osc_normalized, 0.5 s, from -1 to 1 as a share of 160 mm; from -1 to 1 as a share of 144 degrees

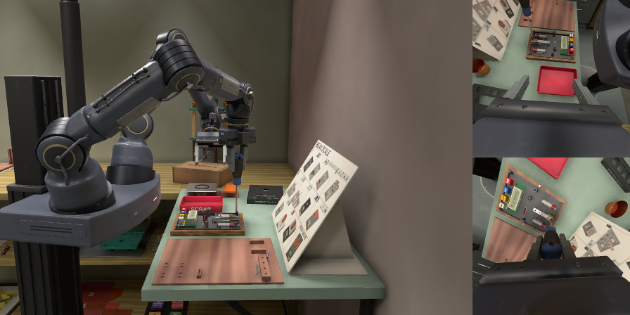R 429 112 187, 0 -1 -100, 69 72 -1, 33. L 296 317 159, 14 -69 -71, -98 -20 0, 90. Base. Camera 616 -1023 443, -16 97 -19, 99 17 1

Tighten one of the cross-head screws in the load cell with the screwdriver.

[-0.001, -0.003, -0.002, 0.000, -0.002, -0.406, 1.00, 0.000, 0.000, 0.000, 0.000, 0.000, 0.000, -0.64, 0.000, 0.000, 0.000]
